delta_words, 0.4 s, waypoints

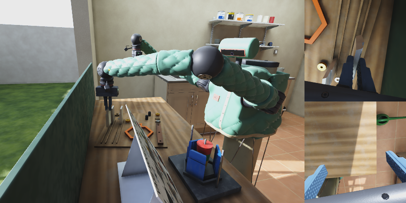R -125 169 1403, 0 100 0, -38 0 92, 110. L -232 337 858, 0 100 0, -100 0 -3, 9. Camera 1344, 1 32 95, 100 -3 0

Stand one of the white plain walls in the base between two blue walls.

R right 0 L right 115 up 51 near 92 cw 4 close 9
